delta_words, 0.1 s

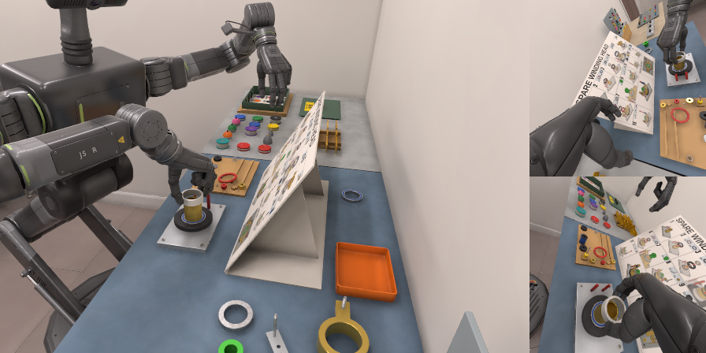R -147 443 683, 0 100 0, 70 0 71, 44, tips 15 16 124, 24 74 125, 6 75 125, -10 42 56, -22 42 51. L 22 311 976, 0 100 0, -44 0 90, 63, tips 15 -7 124, 24 -85 125, 6 -86 125, -10 -40 66, -22 -39 60. Base. Camera 533, 2 50 87, 100 -3 0

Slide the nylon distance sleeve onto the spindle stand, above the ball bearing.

R left 1 down 6 away 1 close 15t500511499i499494499m500494498r500500500l500500500 L right 0 open 1t500500500i500500500m500500500r500500500l500500500 B500500500
